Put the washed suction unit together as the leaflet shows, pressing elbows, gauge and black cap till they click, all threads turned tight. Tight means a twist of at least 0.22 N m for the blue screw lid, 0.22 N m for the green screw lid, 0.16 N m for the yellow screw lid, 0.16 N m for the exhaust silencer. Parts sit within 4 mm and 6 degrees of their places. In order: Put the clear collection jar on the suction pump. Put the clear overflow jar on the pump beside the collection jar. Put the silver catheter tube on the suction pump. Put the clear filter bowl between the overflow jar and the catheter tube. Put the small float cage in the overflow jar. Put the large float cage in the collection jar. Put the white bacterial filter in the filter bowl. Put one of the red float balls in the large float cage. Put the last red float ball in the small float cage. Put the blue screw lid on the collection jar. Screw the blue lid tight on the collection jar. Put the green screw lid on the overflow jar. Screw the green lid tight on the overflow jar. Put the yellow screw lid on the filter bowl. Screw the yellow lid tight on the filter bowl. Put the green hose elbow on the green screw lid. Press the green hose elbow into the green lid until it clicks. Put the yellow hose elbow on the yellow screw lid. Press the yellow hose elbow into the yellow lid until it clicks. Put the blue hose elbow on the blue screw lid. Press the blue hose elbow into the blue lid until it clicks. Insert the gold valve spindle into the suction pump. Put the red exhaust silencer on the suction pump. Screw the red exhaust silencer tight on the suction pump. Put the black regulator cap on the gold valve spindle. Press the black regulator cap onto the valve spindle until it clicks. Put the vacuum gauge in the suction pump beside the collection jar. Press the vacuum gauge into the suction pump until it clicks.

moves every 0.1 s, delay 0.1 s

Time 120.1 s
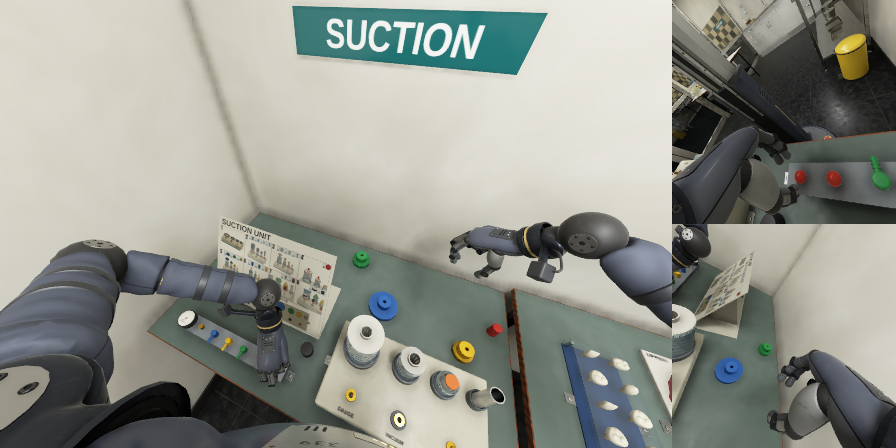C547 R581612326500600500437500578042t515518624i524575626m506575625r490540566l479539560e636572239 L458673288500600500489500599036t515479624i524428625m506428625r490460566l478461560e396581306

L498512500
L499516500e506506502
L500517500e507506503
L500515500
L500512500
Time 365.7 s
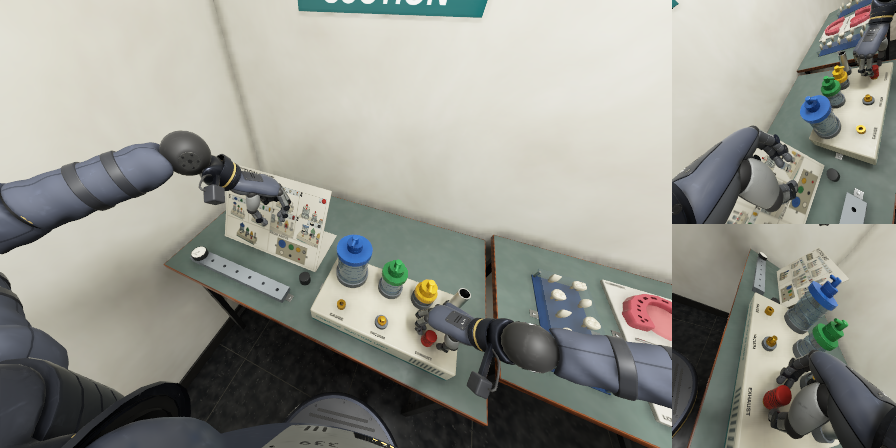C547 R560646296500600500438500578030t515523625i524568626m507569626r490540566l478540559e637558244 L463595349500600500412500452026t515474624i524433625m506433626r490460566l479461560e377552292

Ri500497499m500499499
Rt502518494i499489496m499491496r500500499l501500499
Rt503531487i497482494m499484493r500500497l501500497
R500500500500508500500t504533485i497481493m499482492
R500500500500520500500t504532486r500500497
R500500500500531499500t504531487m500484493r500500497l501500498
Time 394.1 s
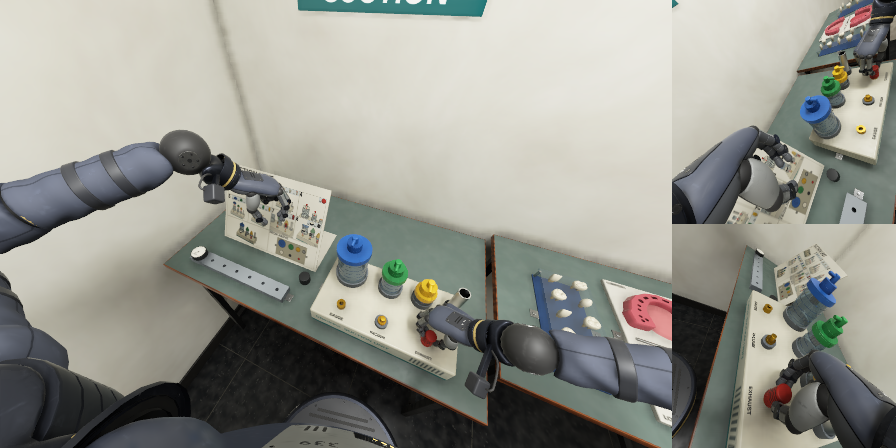C547 R560646295500600500441500581019t516531623i522566624m507566624r490540563l479539557e637559244 L463595349500600500412500452026t515474624i524433625m506433626r490460566l479461560e377552292

R500499501500538500500m500473486l500500498
R500499500500544500500t501547470i502470487m501476487r500500497l500500498
R499499500500546500500t499544474i500473489m500478488l500501498e484531529
R499500501500546500500t497539479i500478492m499480490r500501497l500501498
R500499501500546499500t497534484i500481494m503485493l500501498
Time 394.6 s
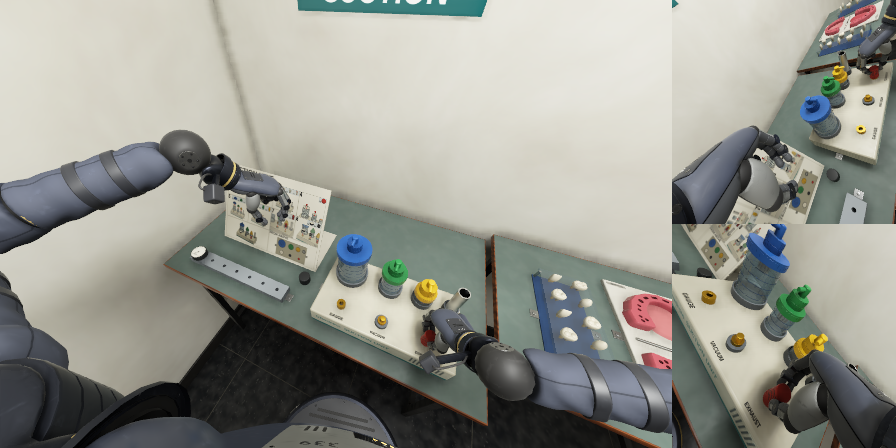C547 R560646296500600500507500600017t519532623i521566625m503562624r490540559l479540553e633572249 L463595349500600500412500452026t515474624i524433625m506433626r490460566l479461560e377552292

R501499501499546499500t496531486m506491496e470535532
R500500502499546500500t497528489i498485495m504490496r499501499l500501499
R500500501499544500500t498524491i497489496m501490496r499501499e471522528
R500500500499538500500t501520493i497493498m500491497l500501499e476493542
R501500500499528499500t502518494i497494498m500492497r500501499e482476543
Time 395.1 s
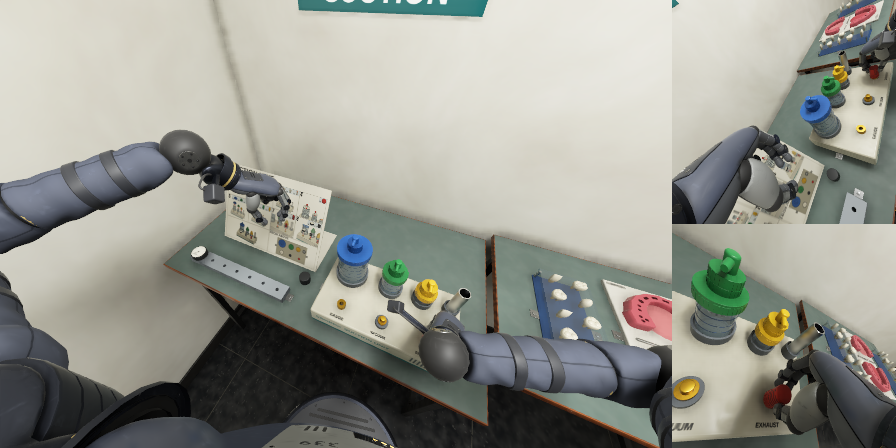C547 R560646296499600500579501561019t511530624i526563625m506564625r490542557l478541551e619589265 L463595349500600500412500452026t515474624i524433625m506433626r490460566l479461560e377552292

R502500500500514499500t504520493i497491497m500490496
Rt505528490i497488496m500487495r500501499
Rt507534486i497485495m499484494
Rt508538482i497483493m499482492
Rt504524492i498490497m500489496
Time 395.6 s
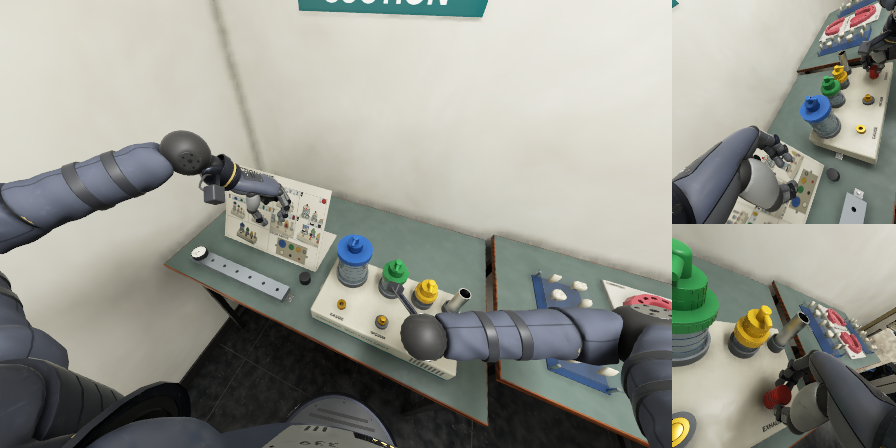C547 R560646296500600500592500539019t511530624i524563625m506564624r490543556l478542550e614584276 L463595349500600500412500452026t515474624i524433625m506433626r490460566l479461560e377552292

R501500499t500504499i500498499m501499499
Rt500499500i500502500m500502500
Rt500498500i500503500m500503500
Rt500497499i500504500m500504500
Rt500494499i500506500m500506500r500499502l500499501
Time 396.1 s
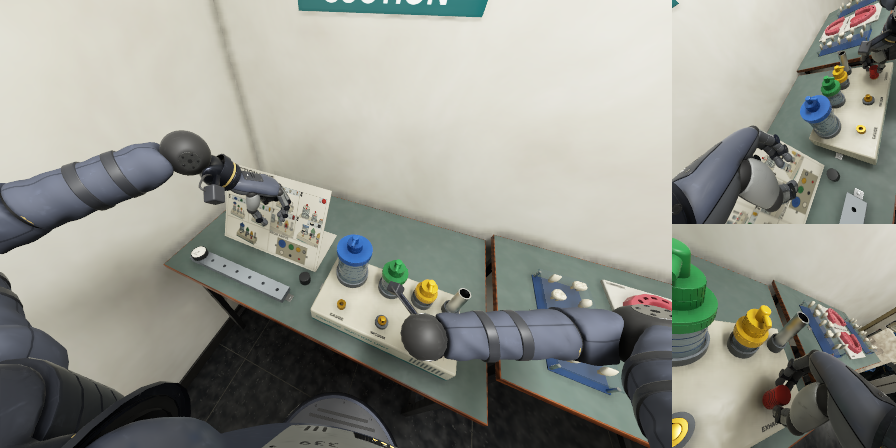C547 R560646296500600500592500540024t511527624i524566625m506566624r490543556l478542550e614584276 L463595349500600500412500452026t515474624i524433625m506433626r490460566l479461560e377552292

Rt502492500i500507500m500507500l500499503
Rt503494501m500505501r500498506l501497504
Rt503497501i499503501r500499504l501499505
hold
Rr500500502l500500502
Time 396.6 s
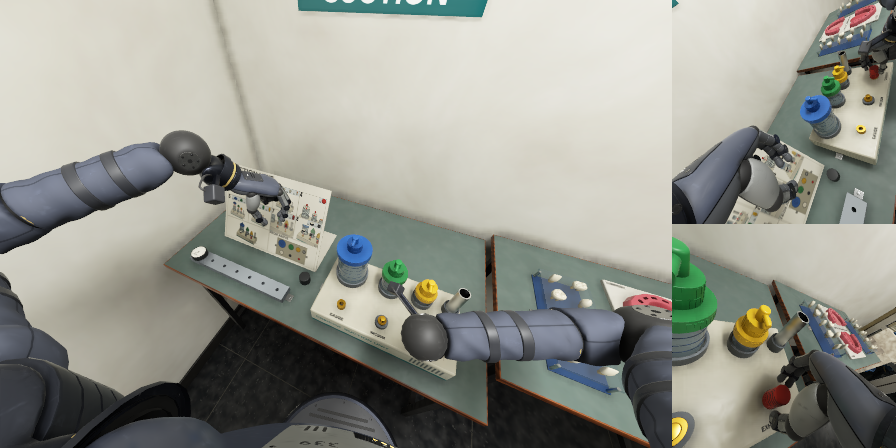C547 R560646296500600500592500540040t513519624i524574625m506574625r490541561l479539555e614584275 L463595349500600500412500452026t515474624i524433625m506433626r490460566l479461560e377552292

Rt501501500r500500502l500500502
R500500500500496500500r500500502
R500500500500484500500r500500502l500500502e507488500
R500500500500472500500r500500502
R500499500500462500500r500500502l501500501e520474491
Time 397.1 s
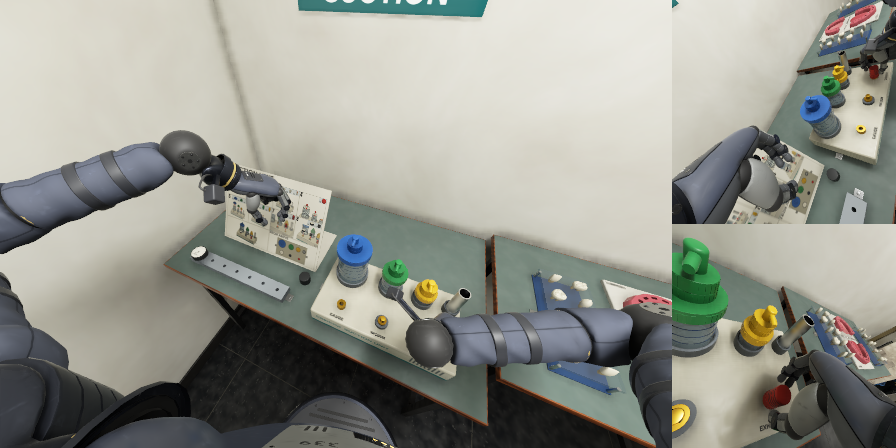C547 R560647296500600500584500554040t515519624i523574626m506574625r490541564l478539558e615582275 L463595349500600500412500452026t515474624i524433625m506433626r490460566l479461560e377552292

R501499499500457500500l501500501
R501500499500455500500
R500500499500454501500e530478459
R499499499500454501500e530483449
R500499499500454501500e526483448
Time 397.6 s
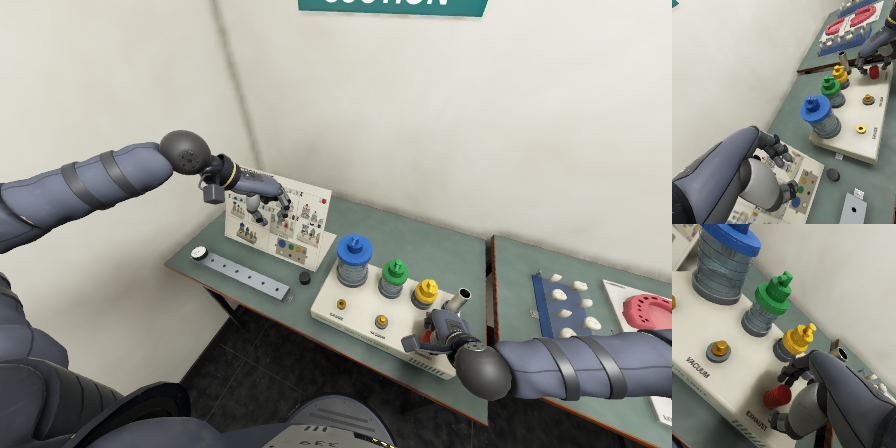C547 R560647295500600499519501598040t515519624i523574626m506574625r490541566l479539560e628568264 L463595349500600500412500452026t515474624i524433625m506433626r490460566l479461560e377552292

R501500500500454501500e519484454
R501500501500457501500
R501499501501463501500e507486480
R500499501501473501500
R500500501500486501500
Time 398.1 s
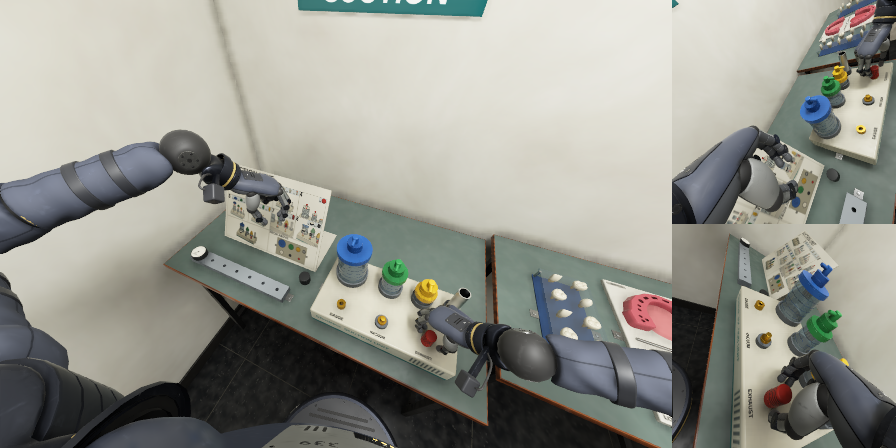C547 R560646295500600500446500584040t515519624i523574626m506574625r490541566l479539560e637559244 L463595349500600500412500452026t515474624i524433625m506433626r490460566l479461560e377552292

hold
R500500500500500500500
hold
hold
Rt500507500i500492500m500493500
Rt500512500i500488500m500488500
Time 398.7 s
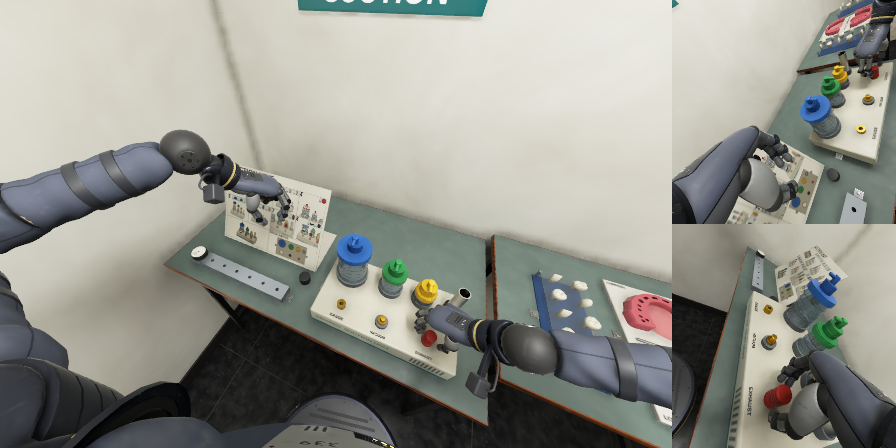C547 R560646296500600500439500580040t515519624i523574626m506574625r490541566l479539560e637558244 L463595349500600500412500452026t515474624i524433625m506433626r490460566l479461560e377552292

Rt500503499i500497499m500498499
Rt502521494i499490497m499490496r500500499l500500499
Rt505539482i497480492m499481491r500500497l500500497
Rt508552467i496471487m499472486
R500499500500505500500m499474486r500500497l501500497
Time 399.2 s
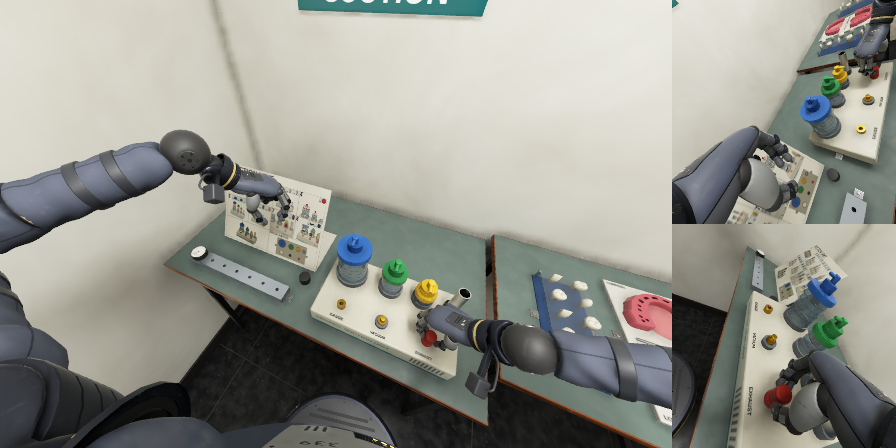C547 R560646295500600500440500580020t515530623i523565625m506565624r490541564l479539558e637558244 L463595349500600500412500452026t515474624i524433625m506433626r490460566l479461560e377552292

R500499501500516500500t508551466i495471486m499472485r500500497l501501498
R500500501500528500500t508549468i494474488m500473485l501501498
R500500501500538500500t508546472i493477490m500475487r500500497l500500498
R500500501500544499500t507540479i495480492m499478490l500500498
R502500502499546499500t505533484i500481493m501482492r500501497l500500498
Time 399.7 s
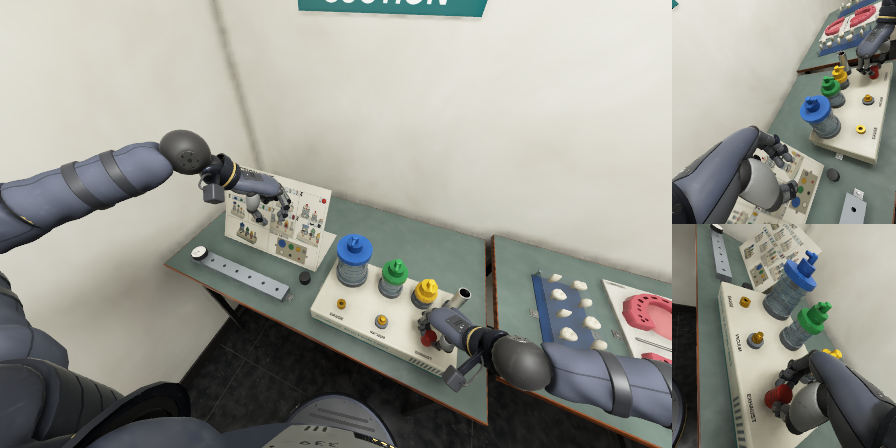C547 R560646295499600500473500596018t514532623i521564625m504565624r490541560l479540554e636565244 L463595349500600500412500452026t515474624i524433625m506433626r490460566l479461560e377552293

R503500501499546500500t501530487i502482494m504486494l500501498e478531533
R502500501500546500500t499527489i498484495m503488495r500501498l500501498
R501500501500546499500t498524491i497486496m502489496r499501498
R501500500499547499500t498523492i498488496m501490496l500501499e468535527
R501501499499544499500t499522492i498489496r500501499e470522529
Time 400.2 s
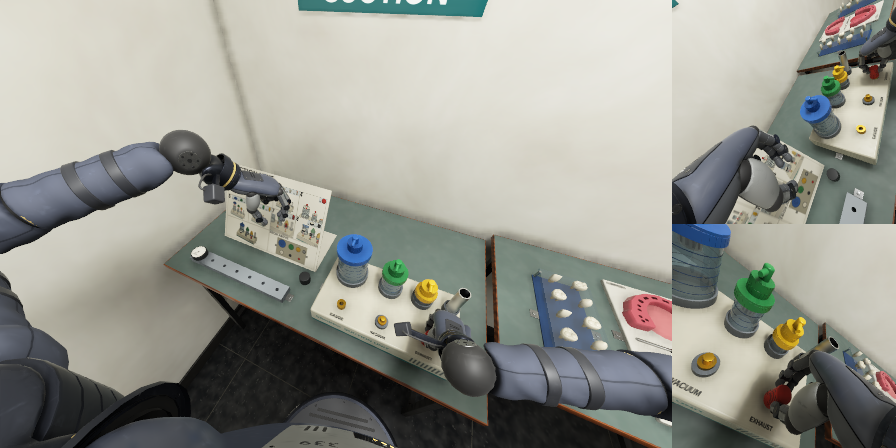C547 R560646296499600501555500584019t516530624i524563625m505564625r490542557l478541551e625584259 L463595349500600500412500452026t515474624i524433625m506433626r490460566l479461560e377552292

R501501499499537499500t500521493i498490497m500490496r500501500e476494541
R502500499499527499500t502524491i498489496m500489495e483478541
R502500499499515499500t503530488i497486495m500485494
Rt503533486i497485494m500484493e498495506
Rt504534485i497484494
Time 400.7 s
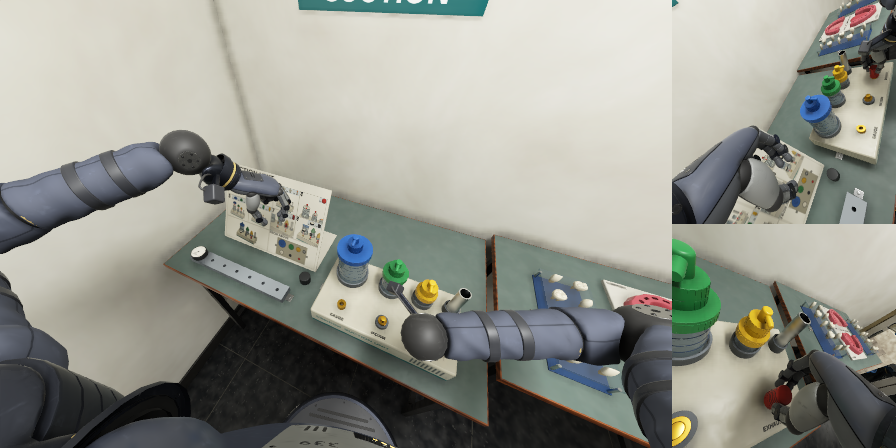C547 R560646296500600500592500539019t514530624i524563625m506565625r490543556l478542551e614584275 L463595349500600500412500452026t515474624i524433625m506433626r490460566l479461560e377552292

R502500498
R501500499500500500500
hold
hold
hold
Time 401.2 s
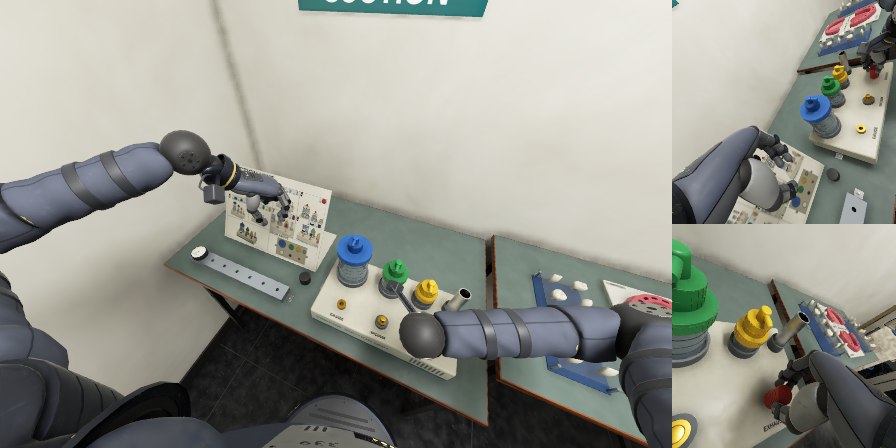C547 R560646296500600500592500538019t514530624i525563625m506565625r490543556l478542551e613583276 L463595349500600500412500452026t515474624i524433625m506433626r490460566l479461560e377552292

Rt502525491i497489496m500488495
Rt500507498i499497499m500496499
R502500498t500499500i500501500m500501500
Rt500498500i500502500m500502500
Rt500498500i500503500m500504500
Rt499496500i500504500m500505500
Rt500491500i500510500m500507500r500498504l500499501
Ri499507500r500499504l501498505
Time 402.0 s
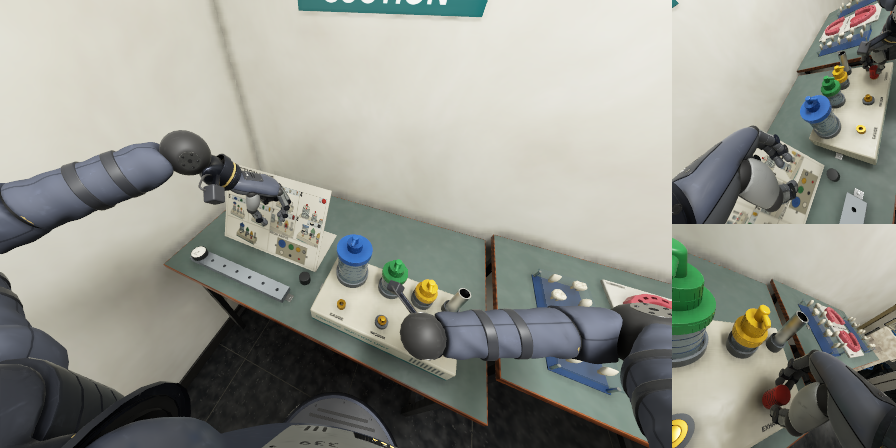C547 R560646296500600500592500538026t515526624i525566625m506568625r490543556l478542551e614583276 L463595349500600500412500452026t515474624i524433625m506433626r490460566l479461560e377552292

R500500500500499500500t500496500r500500505l500499504
Rr500499505l501499506
Rt500501500r500499505
Rr500498503l501499503
R500500501500497500500r500500502
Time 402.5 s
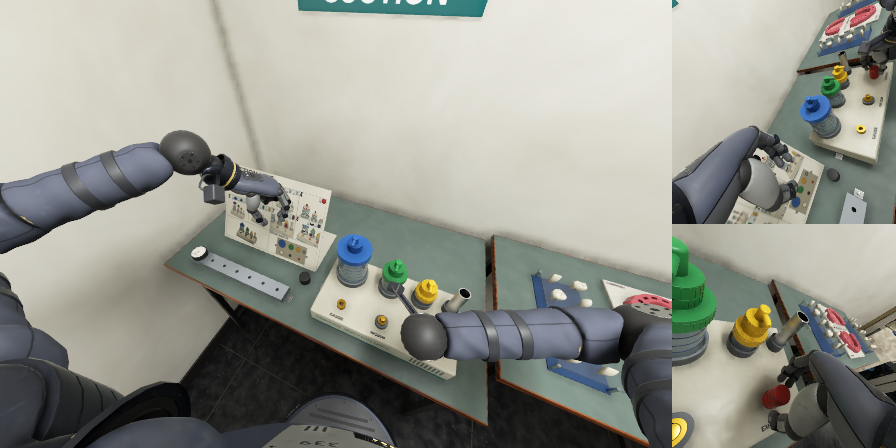C547 R560646295500600500592500539040t515519624i524574625m506574625r490541564l479540558e614583276 L463595349500600500412500452026t515474624i524433625m506433626r490460566l479461560e377552292

R500500501500487500500l500500501
R500500500500475500500
R500500499500463501500e519475491
R501500499500457501500
R500499499500455500500
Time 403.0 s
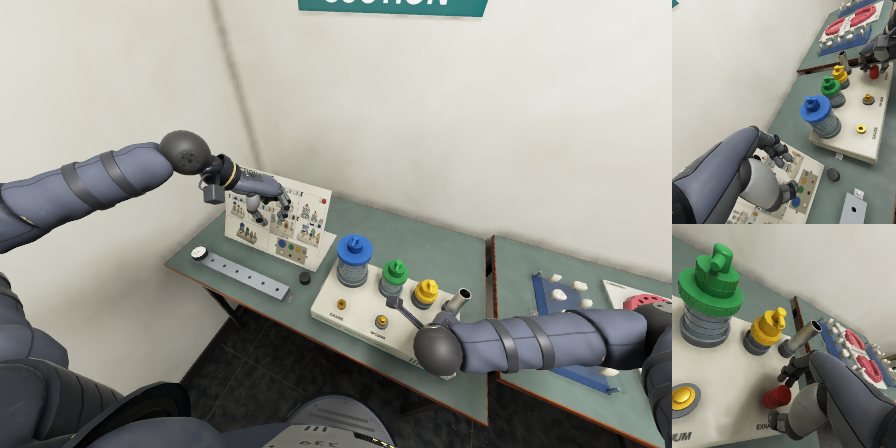C547 R560647296500600500573500568040t515519624i524574625m506574625r490540566l479539559e619577274 L463595349500600500412500452026t515474624i524433625m506433626r490460566l479461560e377552292

R499499499500454500500e531477463
R500500500500454501500e530482451
R501500500500454501500e527484447
R501499499501454501500e520484452
R501499500501456501500e513484464
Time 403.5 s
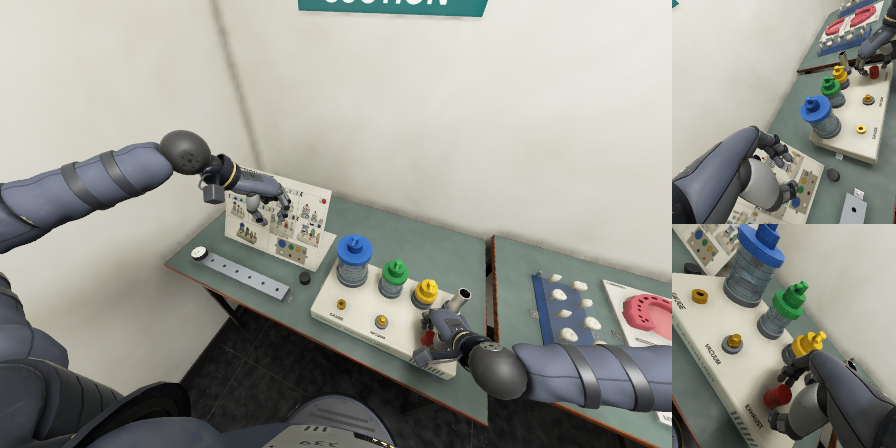C547 R560647296501600499497501600040t515519624i524574625m506574625r490540566l479539559e633565254 L463595349500600500412500452026t515474624i524433625m506433626r490460566l479461560e377552292

R500499501500462501500e508486478
R500500501500471501500
R500500501500484501500
hold
R500500500
